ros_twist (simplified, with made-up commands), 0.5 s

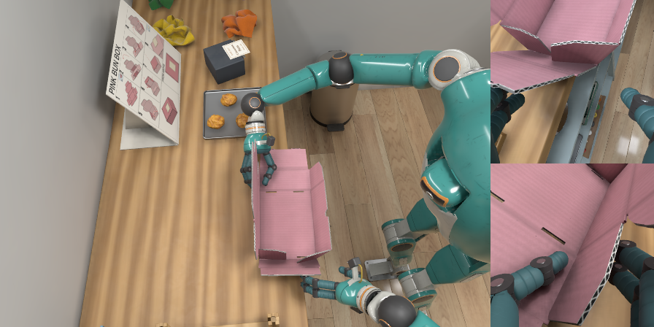R 571 -165 20, 4 85 -52, 84 26 48, 25, tips 0 -13 141, 12 32 147, -12 27 147. L 465 157 73, 39 -62 -68, -91 -19 -36, 100, tips 0 59 146, 12 -58 147, -12 -57 146. Base. Camera 653 468 1115, -3 -54 -84, -99 15 -5

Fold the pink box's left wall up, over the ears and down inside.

right_twist: {linear: {x: 0.000, y: -0.001, z: 0.001}, angular: {x: 0.00, y: 0.00, z: 0.00}}
right_gripper: {position: 0.033}
right_thumb: {thumb_x: 0.000, thumb_y: 0.000, thumb_z: 0.000}
right_index: {index_x: 0.000, index_y: 0.000, index_z: 0.000}
right_middle: {middle_x: 0.000, middle_y: 0.000, middle_z: 0.000}
left_twist: {linear: {x: 0.006, y: -0.110, z: 0.033}, angular: {x: 0.29, y: -0.21, z: 0.33}}
left_gripper: {position: 0.100}
left_thumb: {thumb_x: 0.000, thumb_y: 0.000, thumb_z: 0.000}
left_index: {index_x: 0.000, index_y: 0.000, index_z: 0.000}
left_middle: {middle_x: 0.000, middle_y: 0.000, middle_z: 0.000}
cmd_vel: {linear: {x: 0.000, y: 0.000}, angular: {z: 0.000}}
